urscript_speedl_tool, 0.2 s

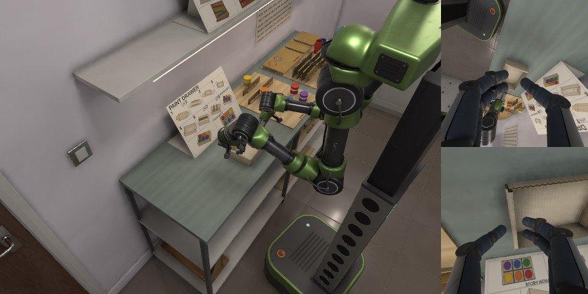R 186 1133 1170, -23 97 0, -55 -12 -83, 26, tips 0 -22 145, 12 21 146, -12 20 146. L 35 940 855, 15 92 35, -96 5 28, 20, tips 0 19 145, 12 -18 147, -12 -18 147. Base. Camera 2062, -1 74 68, 100 2 0

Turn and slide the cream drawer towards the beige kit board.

speedl(in_tool([0.018, -0.011, 0.086, 0.15, -0.10, -0.05]), a=5) # right
rq_move(202) # right
set_thumb([0.000, 0.000, 0.000]) # right
set_index([0.000, 0.000, 0.000]) # right
set_middle([0.000, 0.000, 0.000]) # right
speedl(in_tool([0.000, 0.000, 0.000, 0.00, 0.00, 0.00]), a=5) # left
rq_move(214) # left
set_thumb([0.000, 0.000, 0.000]) # left
set_index([0.000, 0.000, 0.000]) # left
set_middle([0.000, 0.000, 0.000]) # left
set_base([0.000, 0.000, 0.00])
